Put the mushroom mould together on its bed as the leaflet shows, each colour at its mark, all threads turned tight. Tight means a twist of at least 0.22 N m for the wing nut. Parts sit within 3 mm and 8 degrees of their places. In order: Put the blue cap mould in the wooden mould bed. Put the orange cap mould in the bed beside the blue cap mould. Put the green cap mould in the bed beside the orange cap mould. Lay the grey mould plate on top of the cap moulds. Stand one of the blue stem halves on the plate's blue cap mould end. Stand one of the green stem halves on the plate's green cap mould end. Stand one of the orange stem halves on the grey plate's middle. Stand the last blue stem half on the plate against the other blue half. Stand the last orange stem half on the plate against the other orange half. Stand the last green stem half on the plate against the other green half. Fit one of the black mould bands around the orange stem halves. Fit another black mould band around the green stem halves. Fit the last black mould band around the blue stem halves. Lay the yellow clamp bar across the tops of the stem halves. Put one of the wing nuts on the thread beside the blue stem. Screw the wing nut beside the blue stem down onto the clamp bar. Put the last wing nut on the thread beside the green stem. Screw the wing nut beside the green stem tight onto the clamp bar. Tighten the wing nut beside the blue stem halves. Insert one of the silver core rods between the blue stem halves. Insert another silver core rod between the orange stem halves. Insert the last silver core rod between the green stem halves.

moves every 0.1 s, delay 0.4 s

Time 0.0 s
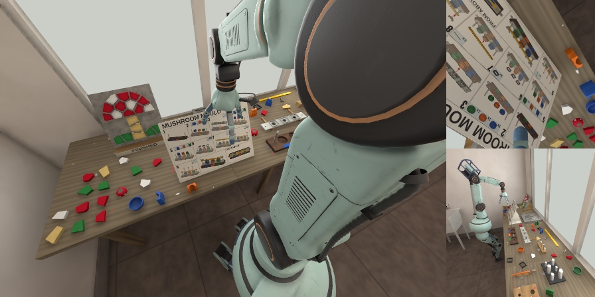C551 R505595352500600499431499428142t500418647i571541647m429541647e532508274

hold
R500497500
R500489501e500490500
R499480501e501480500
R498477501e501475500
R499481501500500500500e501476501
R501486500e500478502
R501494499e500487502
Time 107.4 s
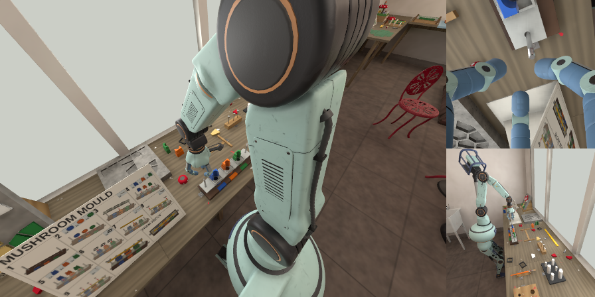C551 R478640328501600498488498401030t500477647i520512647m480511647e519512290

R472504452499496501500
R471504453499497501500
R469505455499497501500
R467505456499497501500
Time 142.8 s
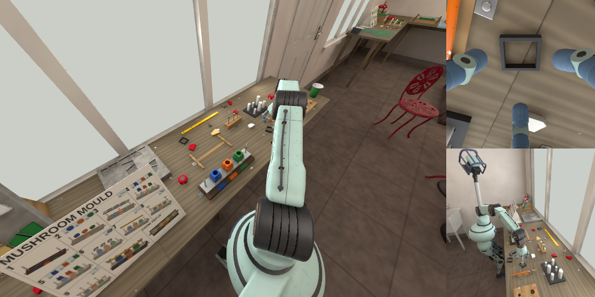C551 R581667438500600500420500440067t500458647i536520647m464520647e559578358

R500506501
R500507501
R500511501
R500515501
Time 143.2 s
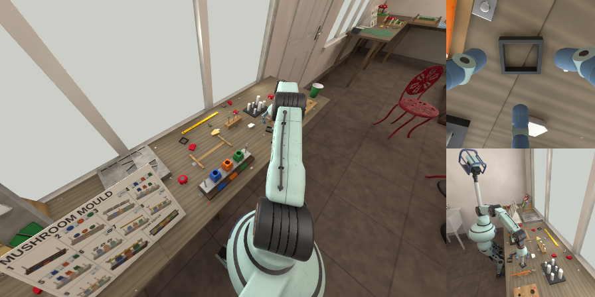C551 R581669438500600500420500440069t500457647i537521647m463521646e559579359

R500517501
R500517500
R500510500
R500503500
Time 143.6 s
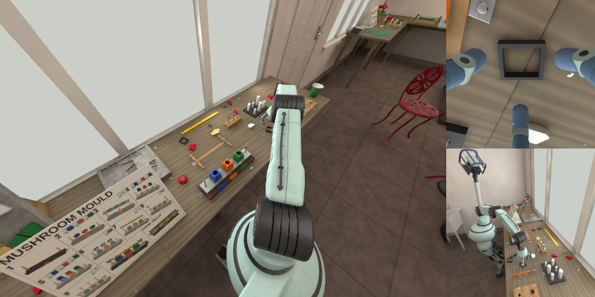C551 R581673439500600500420500440069t500457647i537521647m463521646e560582359

hold
hold
Rt500509500i493496500m509495500
Rm513493501
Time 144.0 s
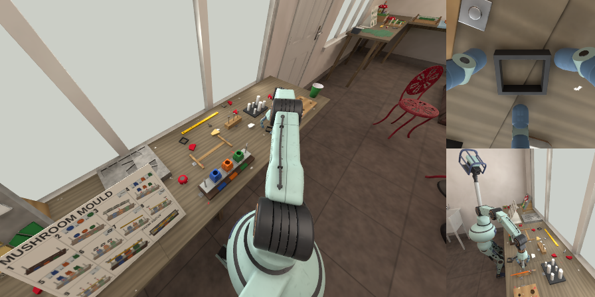C551 R581679439500600500420500440069t500457647i537521647m463521646e560587360

Rm513493501
Ri496498500m509495500
Rt500503499i495497499
Rt500504499i493495498m503498499
Rt500505498i492494497m505497498
Rt500506498i491492496m507496497
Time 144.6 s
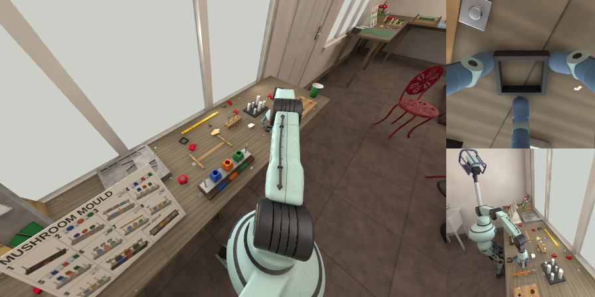C551 R581679439500600500420500440052t500465647i532519647m474515647e560586360

Rt500507498i490492496m509495496
Rt500508498i490491496m511495496
hold
hold
